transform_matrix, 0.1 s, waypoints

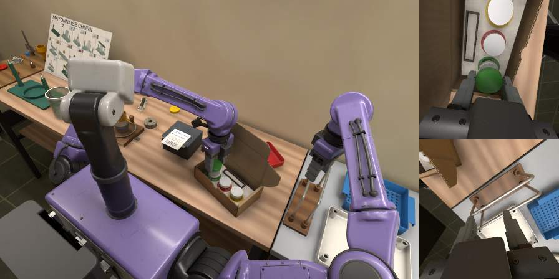R 440 -343 203, 0 0 -100, 94 -35 0, 49. L 380 -52 88, 0 0 -100, -97 24 0, 47. Base. Camera -111 -313 721, 63 37 -69, 56 -83 6
right matrix: 0.347 0.938 0.002 0.440 0.938 -0.347 -0.002 -0.343 -0.001 0.002 -1.000 0.203; gripper: 0.049
left matrix: -0.241 -0.971 -0.002 0.380 -0.971 0.241 0.000 -0.052 0.000 0.002 -1.000 0.088; gripper: 0.047
base: 0.000 0.000 0.000

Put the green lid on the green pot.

right matrix: 0.347 0.938 0.000 0.440 0.938 -0.347 -0.012 -0.342 -0.012 0.004 -1.000 0.203
left matrix: -0.251 -0.968 0.001 0.380 -0.968 0.251 -0.006 -0.053 0.005 -0.002 -1.000 0.067; gripper: 0.045
